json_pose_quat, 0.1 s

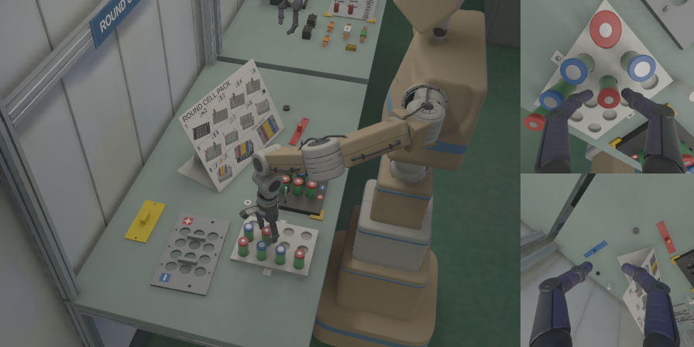R 533 -356 333, 24 -1 -97, -68 72 -17, 44, tips 0 -30 146, 0 30 147. L 400 403 66, 0 0 -100, 70 -71 0, 42, tips 0 29 146, 0 -29 147. Base. Camera 147 1421 1369, 18 -68 -71, -96 -26 0
{"right": {"position": [0.533, -0.356, 0.333], "rotation": [0.110, -0.373, 0.920, -0.048], "gripper": 0.044, "thumb": [0.000, -0.030, 0.146], "index": [0.000, 0.030, 0.147]}, "left": {"position": [0.400, 0.403, 0.066], "rotation": [0.001, 0.925, 0.381, -0.002], "gripper": 0.042, "thumb": [0.000, 0.029, 0.146], "index": [0.000, -0.029, 0.147]}, "base": [0.000, 0.000, 0.000]}

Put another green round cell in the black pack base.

{"right": {"rotation": [0.111, -0.373, 0.920, -0.048], "thumb": [0.000, -0.031, 0.146]}, "left": {"position": [0.399, 0.403, 0.065], "rotation": [0.001, 0.924, 0.383, 0.000], "gripper": 0.043, "thumb": [0.000, 0.030, 0.146], "index": [0.000, -0.030, 0.147]}}
